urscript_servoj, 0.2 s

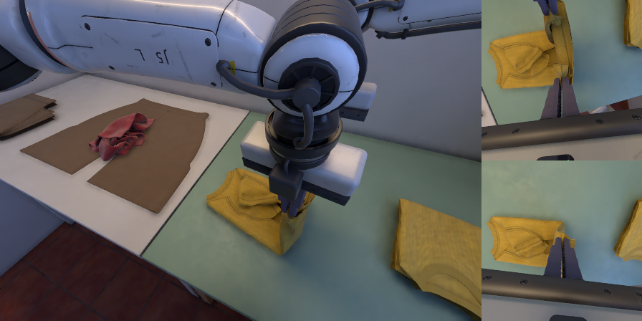R joints 129 23 -125 91 -54 81 80, 463 -144 965, -6 -7 -100, -47 -88 9, 4. L joints 111 7 -88 109 -80 81 75, 335 -75 965, 15 -15 -98, -48 -87 6, 4. Torso joints 289. Base. Head 3 45. Camera 151 4 1260, 70 4 -71, 5 -100 0
servoj([2.2436, 0.4047, -2.1739, 1.5841, -0.9350, 1.4084, 1.3914]) # right
rq_move(248) # right
servoj([1.9344, 0.1260, -1.5377, 1.9096, -1.3878, 1.4122, 1.3026]) # left
rq_move(247) # left
set_torso([0.289])
set_base([0.000, 0.000, 0.0000])
set_head([0.0524, 0.7872])

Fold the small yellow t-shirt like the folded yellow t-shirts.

servoj([2.2447, 0.4056, -2.1728, 1.5912, -0.9422, 1.4010, 1.3900]) # right
rq_move(255) # right
servoj([1.9345, 0.1274, -1.5394, 1.9100, -1.3881, 1.4124, 1.3098]) # left
rq_move(244) # left
set_base([0.000, 0.000, 0.0039])
set_head([0.0529, 0.7882])
